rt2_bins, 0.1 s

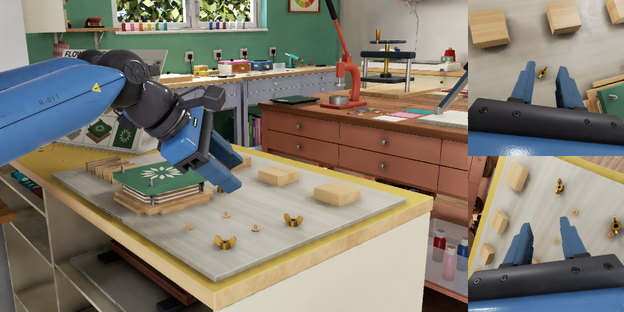R 517 -199 950, 71 -13 -69, -59 -64 -49, 42. L 616 151 927, 62 -25 -75, -38 -93 0, 33. Base. Camera 78 -758 1163, 60 76 -25, 78 -63 -2

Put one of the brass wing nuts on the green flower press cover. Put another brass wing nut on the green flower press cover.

0 140 117 124 118 135 128 142 128 128 128 128 128 128 165 128 128 128
